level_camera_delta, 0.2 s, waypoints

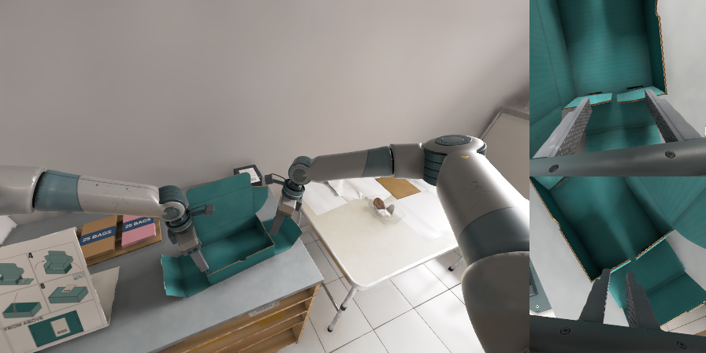R 34 618 471, -30 95 -9, 23 16 96, 24. L -213 637 378, 10 99 4, 45 -1 -89, 84. Base. Camera 719, 0 62 78, 100 0 0

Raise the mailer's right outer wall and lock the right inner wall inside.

R535505534496525493500 L500508499500500501501 B500500500
